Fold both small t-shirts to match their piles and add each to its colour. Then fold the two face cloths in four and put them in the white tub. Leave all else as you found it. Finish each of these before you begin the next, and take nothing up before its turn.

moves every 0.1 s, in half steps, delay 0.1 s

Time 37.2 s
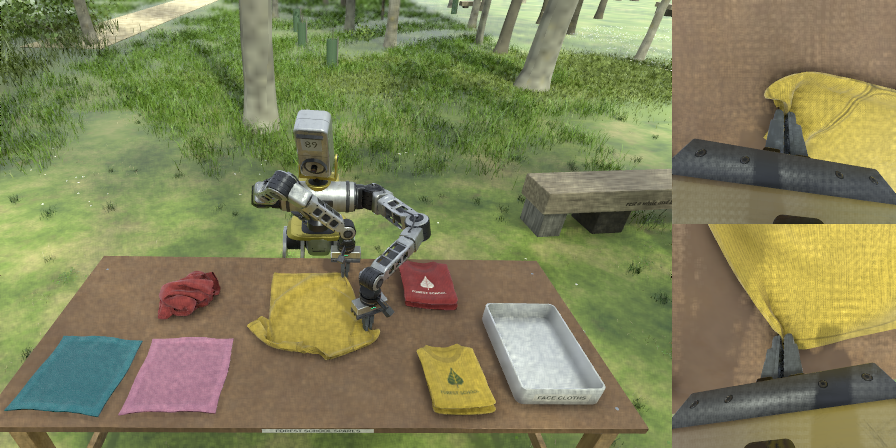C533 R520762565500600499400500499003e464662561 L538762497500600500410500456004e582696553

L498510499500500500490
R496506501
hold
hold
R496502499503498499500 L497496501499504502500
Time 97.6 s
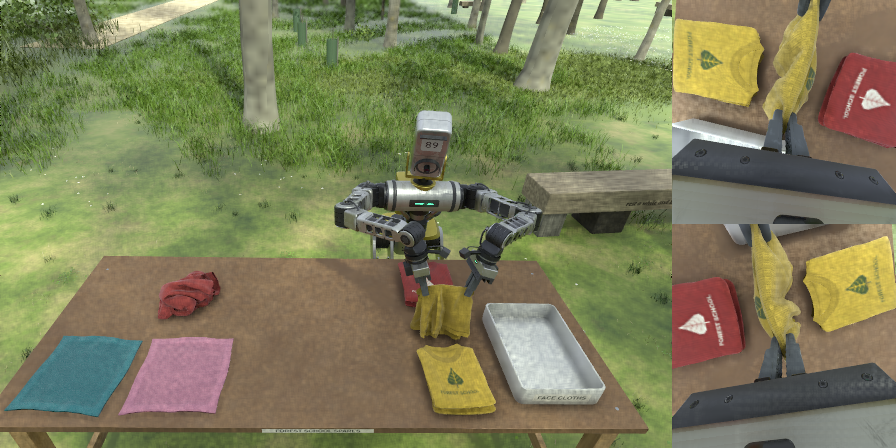C533 R582720496530595490501489401007e519685554 L614720497471595489496511599007e675685556

B504500500
B506500500
B507500501
B508500501
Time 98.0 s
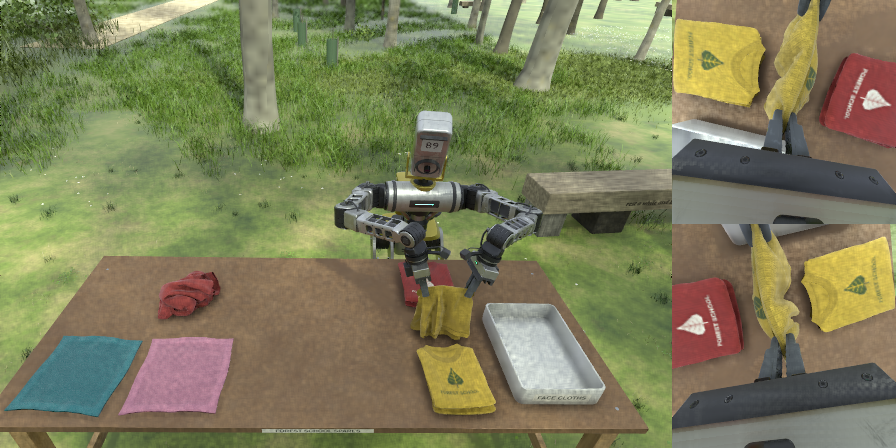C533 R582720494530595490501489401007e519685552 L614720494471595489496510599007e675685554

B509500500
B510500500
B511500500
B511500501
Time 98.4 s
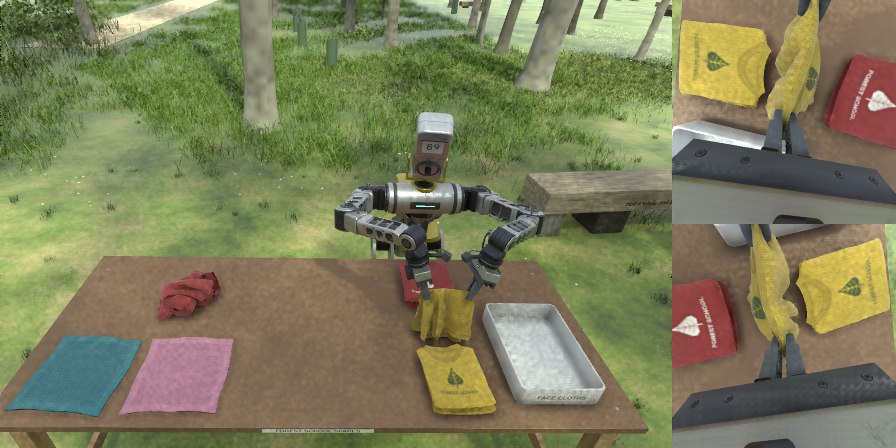C533 R582720490530595490501489401007e520685548 L614720491471595489496510599007e675685550

B510500501
B510500501
B510500500
B509500500
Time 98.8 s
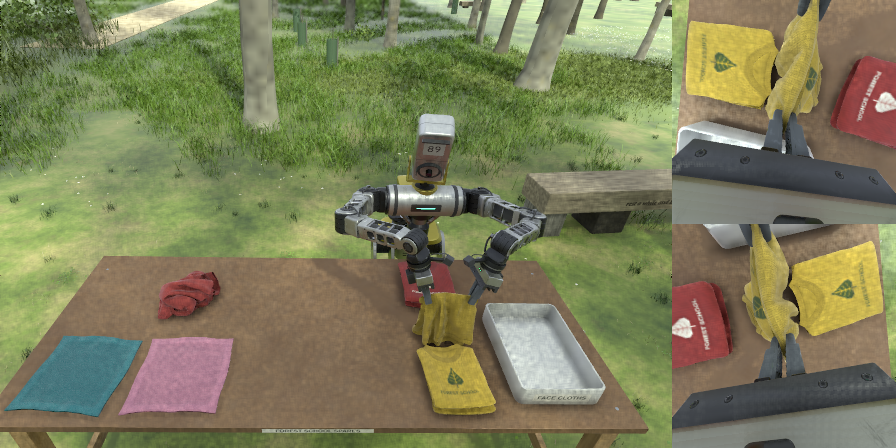C533 R583720485530595490501489401007e520685543 L615720486471595489496510599007e676685545

B508500500
B507500500
B506500500
B505500501
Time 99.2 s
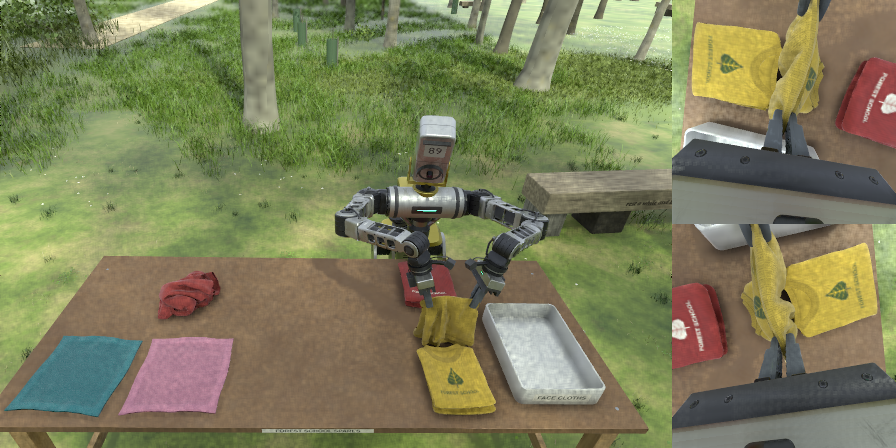C533 R583720482530595490501489401007e520685540 L615720483471595489496510599007e676685542

hold
B502500500
hold
hold
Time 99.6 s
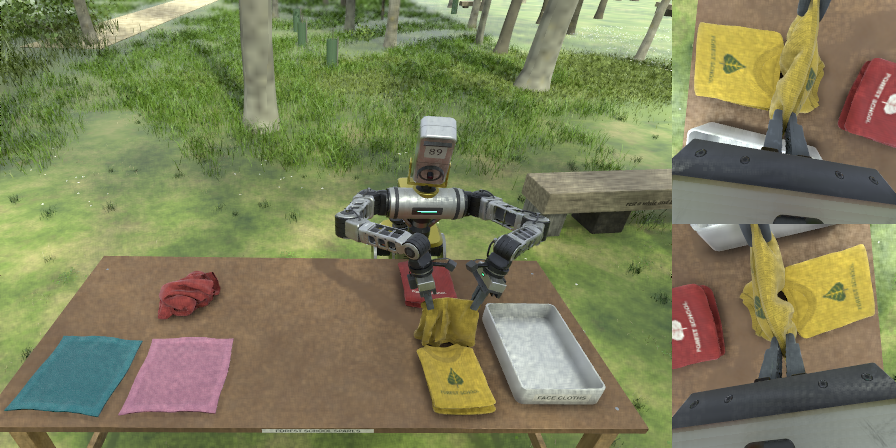C533 R583720481530595490501489401007e520685539 L615720482471595489496510599007e676685541

hold
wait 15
R501500498 L501500498
R499506491498500499500 L501506490498500499500
R500516481494498500500 L500514481494502500500
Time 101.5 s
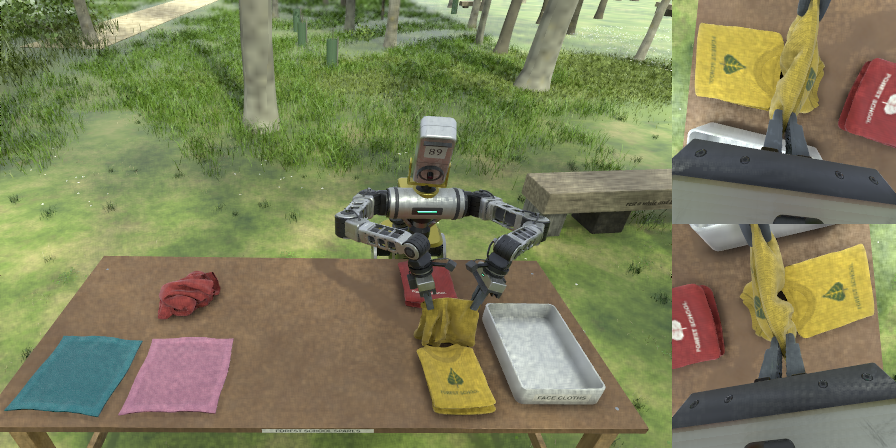C533 R583720480530595490501489401007e520685539 L615720481471595489496511599007e675686541

R500522468487498500500 L500522468487502500500
R501524458483498501500 L503524459484502499500
R499520451481498500500 L503522453480502498500
R500516448479498499500 L502516448477500499500
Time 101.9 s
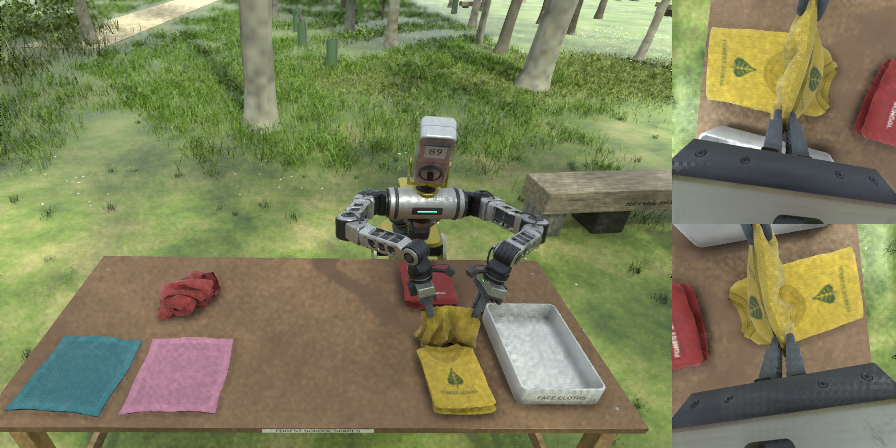C533 R583725472530593480502478402007e521688538 L615725473471593478498522598007e674688540

R502510448475498500500 L504510449475498500500
R503508446473498499500 L505508447475498500500
R503508446473498498500 L505508447475498500500
R501510446473498498500 L504510449473498498500
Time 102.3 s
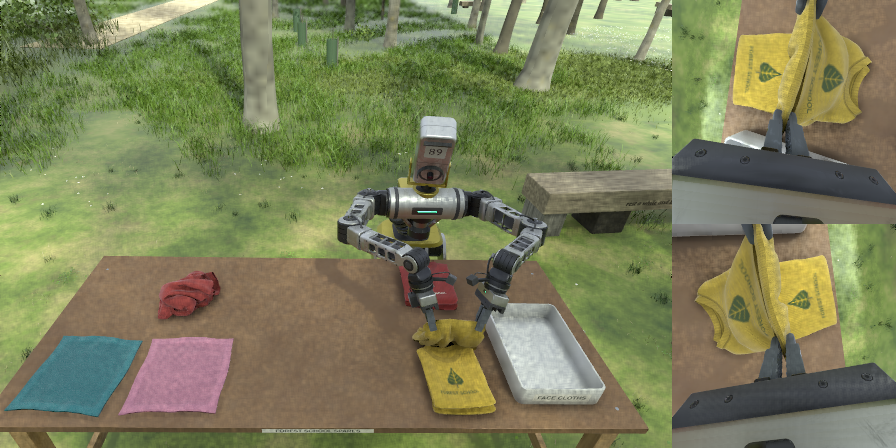C533 R583727462530589465503463407007e522690537 L616727463472589464498537593007e674690540

R502512448475498498500 L506512449475498498500
R504514449477498499500 L504514451477498499500
R504518451477498499500 L503518453477498501500
R503520453477500499500 L502520454477498499500
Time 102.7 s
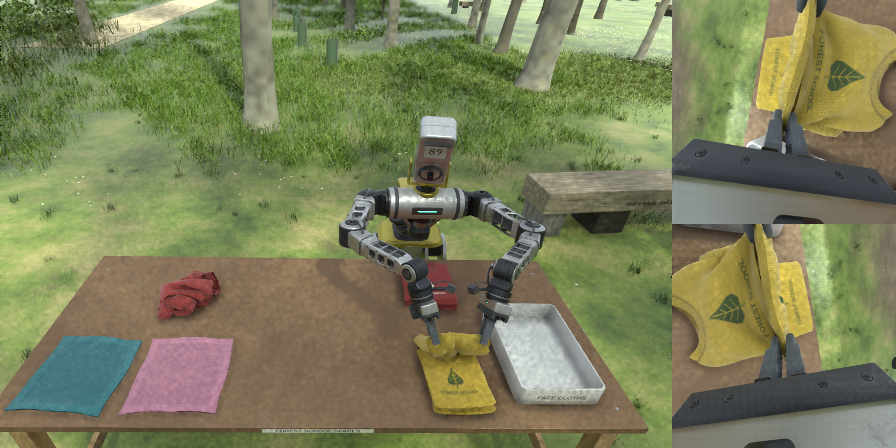C533 R584730451532581451504447415007e524694536 L616730452473581449497553585007e673694539

R503522453477500499500 L504522455479498499500
R503524453479498499500 L504524455479498499500
R502524454482498498500 L506524456482498498500
R504524457484500499500 L504524457482498498500
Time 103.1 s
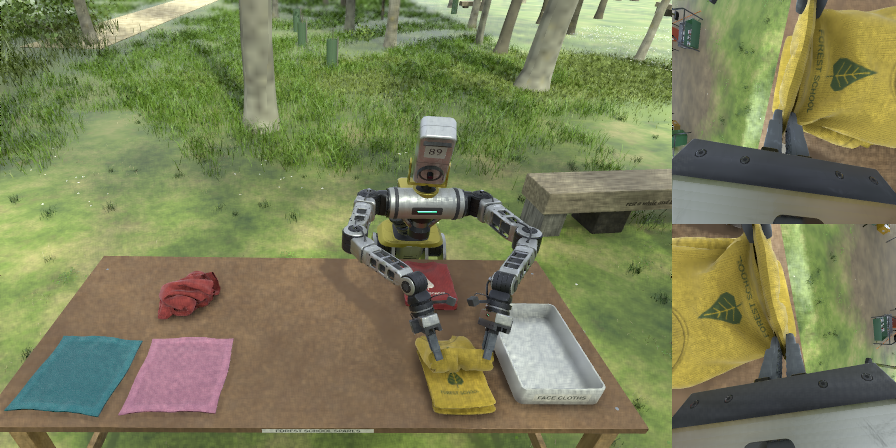C533 R584735440533572439505434425007e528699535 L617735441474572436496566575007e670698538

R504526457484500499500 L501526458484498499500
R504526457485500499500 L504528457485500499500
R503528459487500500500 L503528459487500500500
R504528461488500498500 L504526461487500500500
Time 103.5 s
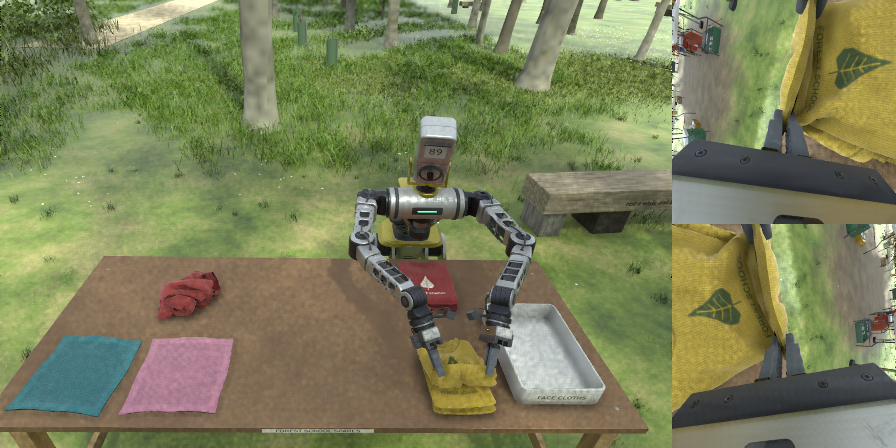C533 R585741431533565432504427432007e536704534 L618741433475565428496573568007e664704536

R502522469490500499500 L502522469490500499500
R501516479 L501516477
R499508489 L501508490
R499504496498502499500 L501504496498500499500
